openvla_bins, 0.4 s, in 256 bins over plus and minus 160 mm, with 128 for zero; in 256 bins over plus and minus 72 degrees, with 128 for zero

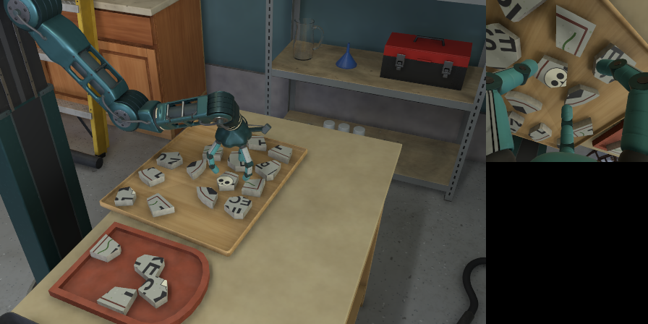R -25 14 1356, 1 81 58, -38 54 -75, 86, tips 0 -51 152, 45 26 153, -44 26 152. Base. Camera 899, -2 -81 -59

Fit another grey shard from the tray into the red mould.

138 88 197 127 102 109 150 128 128 128 128 128 128 128 128 128 128 128 128
